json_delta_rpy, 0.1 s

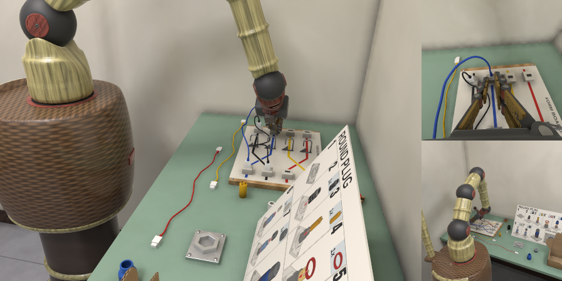R 631 188 55, 18 68 -71, 97 -24 2, 15. Camera 468 -887 531, -4 89 -45, 100 4 0

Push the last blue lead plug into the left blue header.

{"arm": {"position": {"x": 0.1, "y": 0.1, "z": -0.7}, "rotation": {"roll": 0.4, "pitch": 0.0, "yaw": -0.2}, "grip": 0.00}}
